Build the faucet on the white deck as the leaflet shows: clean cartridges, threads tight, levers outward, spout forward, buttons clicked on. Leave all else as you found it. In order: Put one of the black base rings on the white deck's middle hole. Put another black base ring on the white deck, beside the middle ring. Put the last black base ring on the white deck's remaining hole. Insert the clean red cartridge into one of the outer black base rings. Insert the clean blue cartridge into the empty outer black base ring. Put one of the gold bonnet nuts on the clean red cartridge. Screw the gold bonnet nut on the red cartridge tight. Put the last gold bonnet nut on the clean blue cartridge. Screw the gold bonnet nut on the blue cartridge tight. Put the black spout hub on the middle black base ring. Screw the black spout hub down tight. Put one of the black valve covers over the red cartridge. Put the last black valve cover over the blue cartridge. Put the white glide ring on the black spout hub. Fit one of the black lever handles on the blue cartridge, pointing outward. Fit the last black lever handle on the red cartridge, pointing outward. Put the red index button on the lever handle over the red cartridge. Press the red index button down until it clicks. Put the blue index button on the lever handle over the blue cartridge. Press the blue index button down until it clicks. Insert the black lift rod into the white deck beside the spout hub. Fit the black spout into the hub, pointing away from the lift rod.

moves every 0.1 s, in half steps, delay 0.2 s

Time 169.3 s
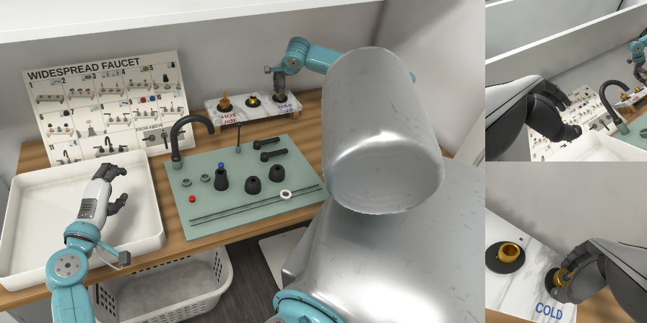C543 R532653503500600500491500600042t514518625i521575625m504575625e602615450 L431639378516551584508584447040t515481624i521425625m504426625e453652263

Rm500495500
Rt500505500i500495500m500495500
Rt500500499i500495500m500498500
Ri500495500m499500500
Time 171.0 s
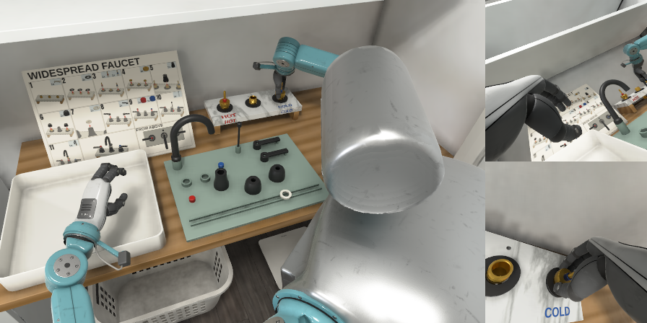C543 R532653503500600500520500598026t513528624i522566625m504570625e595616452 L430639378516552584508584447040t515481624i521425625m504426625e453652263

R503500500499492499500t501507498i499496499m500497499
R503500500500494500500t500499500i500501500m500501500
R503496500t500499500i500501500m500501500
R503478500t500499500i500502500m500502500
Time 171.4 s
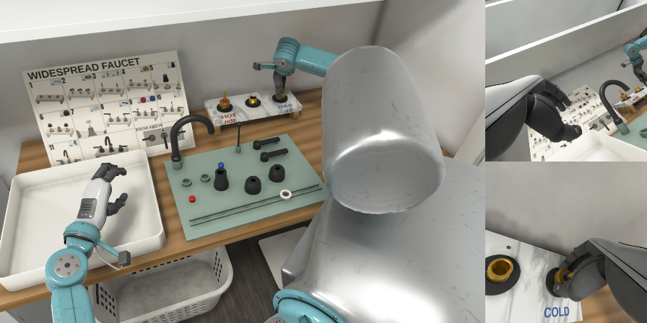C543 R532653503500600500518500598027t514527624i522566625m504571626e596616451 L431639378516551584508584447040t515481624i521425625m504426625e453652263

R500454500500498500500t500499500i500502500m500502500
R496432493500492500500t500494500i500505500m500505500
R490420481500486500500t501492500i499506500m500505500
R478424460500478500500t501494500i499505500m500502500
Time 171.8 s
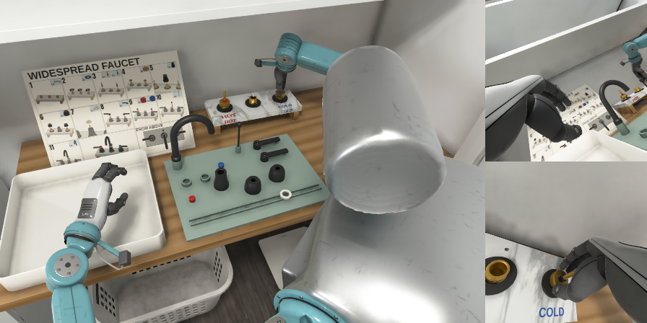C543 R533648503500600501516499599032t514525624i522569625m504573626e596614452 L431639378516552584508584447040t515481624i521425625m504426625e453652263

R467434437500470500500i499503500
R458454416499464499500e496484501
R452472404499462499500e493488501
R451488400499462499500e486496503
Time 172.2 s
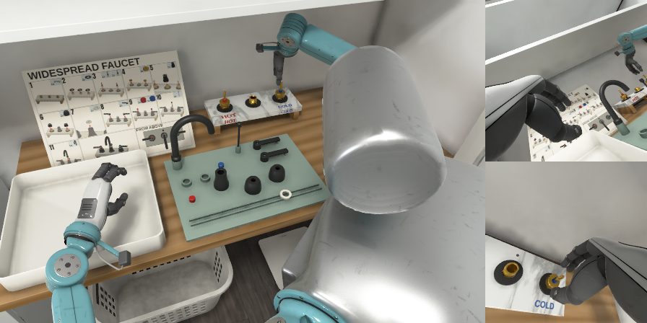C543 R528633495500600501501499600043t514518624i521575625m504577626e595611452 L431639378516551584508584447040t515481624i521425625m504426625e453652263

R448500400499460501500e483504503
R446508399499460501500e480504503
R448512397499460501500
R449516399499460499500
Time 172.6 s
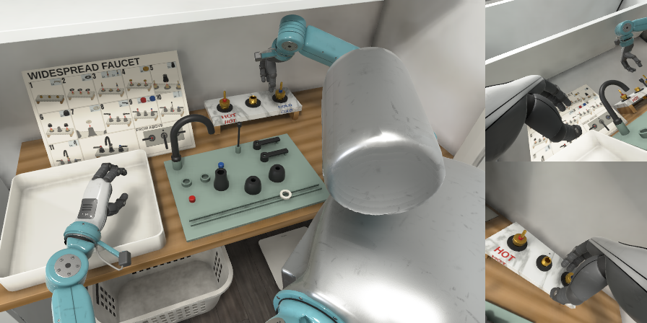C543 R518629474500600501473499596044t515517624i521576625m504576626e592610452 L431639378516551584508584447040t515481624i521425625m504426625e453652263

R449520399499460499500
R449522402497462500500
R449526402499462501500
R449528402499460501500e449512496
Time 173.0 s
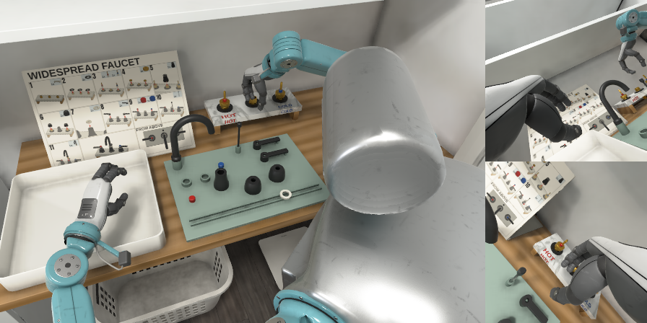C543 R507632453500600501446499584044t515517624i521576625m504576626e585611453 L431639378516552584508584447040t515481624i521425625m504426625e453652263

R449530402500460500500e445512495
R451534403500462500500e442516492
R452540404499462499500
R456542412497464500500
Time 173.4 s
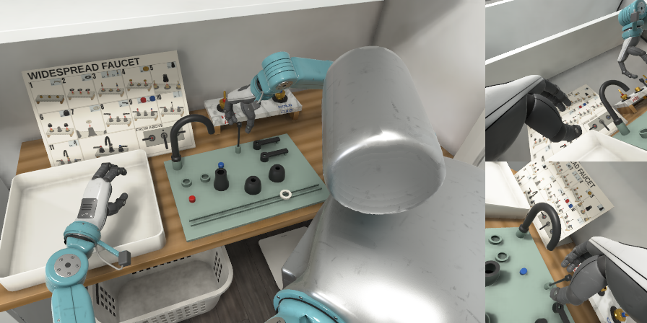C543 R496638432500600501425499566044t515517624i521576625m504576626e574614452 L431638378516552584508584447040t515481624i521425625m504426625e453652263

R460546422499466501500
R473544443499474501500
R484538466500484500500
R492522486500492500500
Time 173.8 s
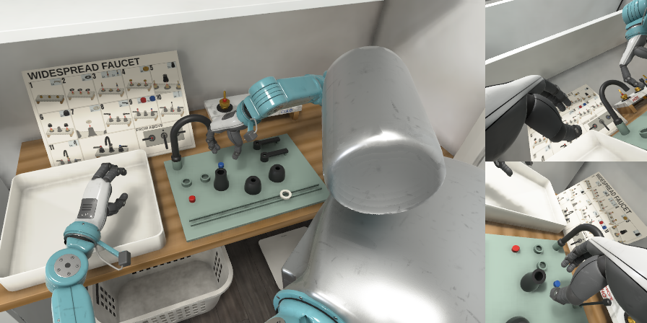C543 R487647413500600500410500544044t515517624i521576625m504576626e562620449 L431639378516552584508584447040t515481624i521425625m504426625e453652263

hold
R500500500
hold
R500504500t501501500m500499499
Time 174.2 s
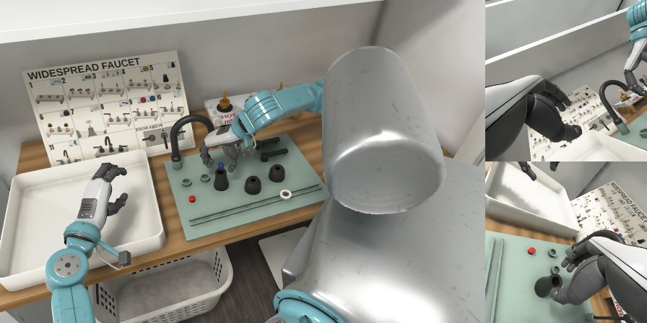C543 R485652409500600500407500537044t515517624i521576625m504576626e560623448 L431639378516552584508584447040t515481624i521425625m504426625e453652263

R500518500i500499500
R501532501m500499500
R501536501
R500530500
R500518500
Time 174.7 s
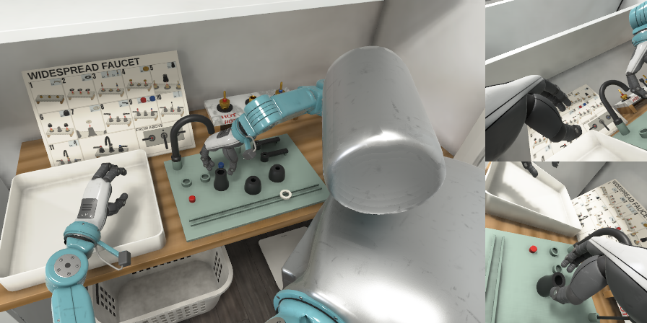C543 R485655409500600500407500537042t515518624i521575625m504575625e561625448 L431639377516551584508584447040t515481624i521425625m504426625e453652263

hold
hold
hold
Rt500504500i500495500m500495500
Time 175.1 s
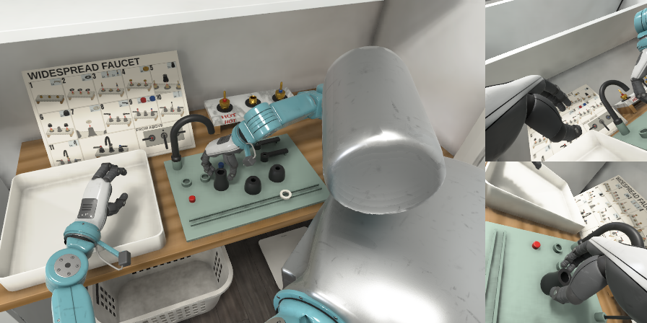C543 R485660409500600500407500537042t515518624i521575625m504575625e562627448 L431639378516551584508584447040t515481624i521425625m504426625e453652263

hold
Rt500504500i500495500m500495500
Rt500504500i500495500m500495500
Ri500495500m500495500
Rt500504500i500495500m500495500
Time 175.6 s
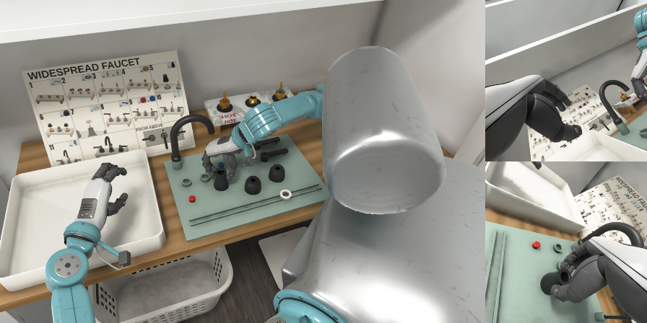C543 R485660409500600500407500537032t516522624i521569625m504570625e562627448 L431639378516551584508584447040t515481624i521425625m504426625e453652263

Rt499500500i500499500m500499500
Rt500509498i500495498m500497498
Rt501519495i499489496m500494497
Rt502526492i499485495m500491497
R501488501
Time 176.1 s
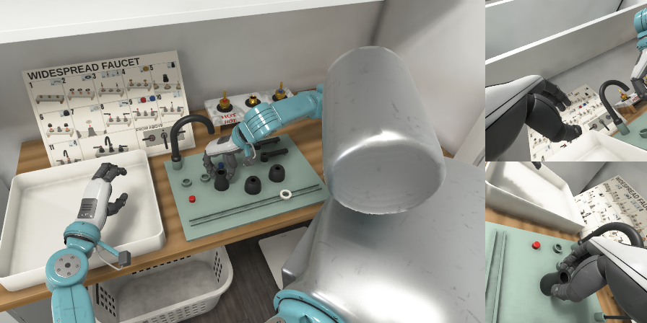C543 R485660409500600500407500537028t515524624i521566625m504567626e562627448 L431639378516551584508584447040t515481624i521425625m504426625e453652263

R504466504t502525492i500485495m500490497
R517446514500498500500e515464513
R538434533
R556434555500496500500
